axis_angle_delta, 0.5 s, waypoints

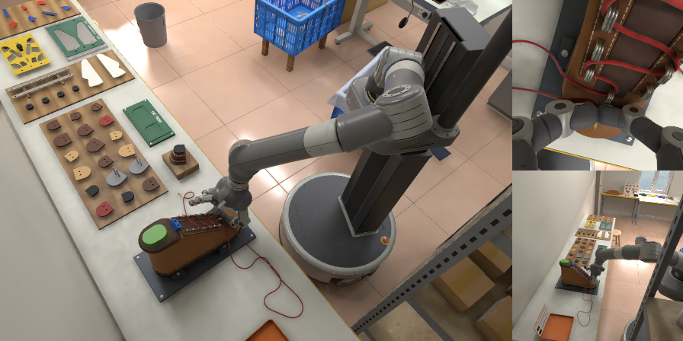R 631 238 80, 22 11 -97, 66 -75 6, 0, tips 0 -11 158, 30 114 165, 0 8 161, -30 112 167. Base. Camera 701 771 1128, -16 -55 -82, -98 21 5

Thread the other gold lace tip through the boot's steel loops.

position: -0.4 -0.1 1.6; rotation: -0.45 0.28 -0.85 0.7; thumb: 0.0 0.3 -0.2; index: 0.0 -0.8 0.5; middle: 0.0 -0.6 -0.3; ring: 0.0 0.2 -0.1
base: 0.0 0.0 0.0
